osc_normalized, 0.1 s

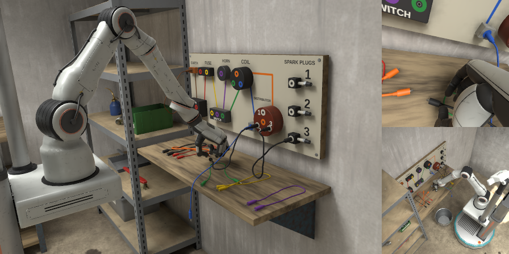R 676 132 787, 0 20 -98, 85 -52 -10, 12, tips 24 43 155, 25 91 157, 9 62 105, -14 57 94, -31 55 84. Base. Camera -118 -1049 1315, 49 83 -26, 85 -52 -7

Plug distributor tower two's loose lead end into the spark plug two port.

[0.008, 0.020, -0.018, 0.002, -0.003, -0.001, 0.82, 0.000, 0.000, 0.000, 0.000, 0.000, 0.000, 0.000, 0.000, 0.000, 0.000, 0.000, 0.000, 0.000, 0.000, 0.000, 0.000, 0.000, 0.000]
